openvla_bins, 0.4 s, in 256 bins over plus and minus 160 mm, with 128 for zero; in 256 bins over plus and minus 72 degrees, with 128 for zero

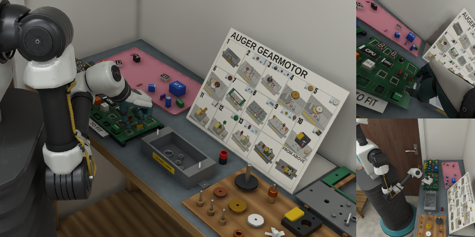R -123 11 1680, -5 81 59, 78 -33 53, 14, tips 15 26 125, 15 67 125, 7 43 74, -10 40 65, -22 39 59. Base. Camera 1039, 6 -81 -58

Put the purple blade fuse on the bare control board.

145 98 156 129 126 126 34 128 128 128 128 126 128 128 128 128 128 128 128 128 128 128 128 128 128
